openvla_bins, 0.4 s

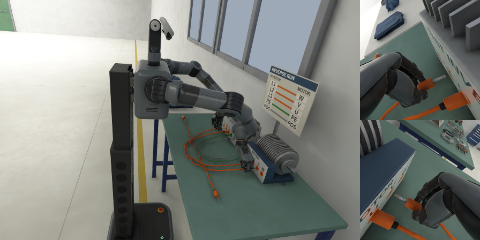R 371 268 1209, 4 85 52, 16 51 -85, 12, tips 17 32 123, 25 62 124, 6 58 124, -14 42 56. L 284 60 1620, 5 92 40, 28 37 -89, 12, tips 16 -34 123, 25 -63 125, 6 -61 124, -13 -42 56. Base. Camera 784, 9 -90 -43

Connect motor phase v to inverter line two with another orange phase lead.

140 128 131 128 128 128 0 128 128 128 128 128 128 128 128 128 128 128 128 141 128 130 128 128 128 0 128 128 128 128 128 128 128 128 128 128 128 128 128 128 128
